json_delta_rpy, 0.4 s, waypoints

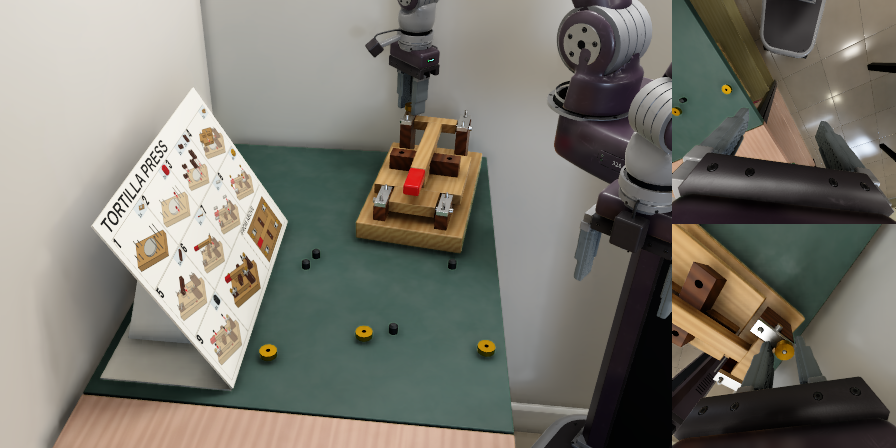R 8 -572 999, 0 0 -100, -22 -98 0, 31. L 349 14 1057, 0 0 -100, 0 100 0, 94. Base. Camera 1078 224 1602, -61 -57 -56, -68 73 -1

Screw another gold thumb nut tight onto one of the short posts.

{"right": {"position": {"x": 11.0, "y": 10.2, "z": 25.0}, "rotation": {"roll": 0.1, "pitch": 0.0, "yaw": 4.8}}, "left": {"position": {"x": 0.6, "y": -0.1, "z": -0.2}}, "base": {"forward": -0.1, "left": -0.2, "turn_left": 0.1}}
